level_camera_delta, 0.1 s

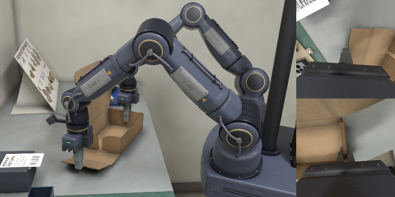R -65 588 1295, -1 100 0, 34 0 94, 9. L -196 593 935, 0 100 -1, 33 1 95, 0. Base. Camera 632, 1 36 93, 100 -4 0

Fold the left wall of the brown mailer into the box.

R501503499499501499491 L505482512501500500501
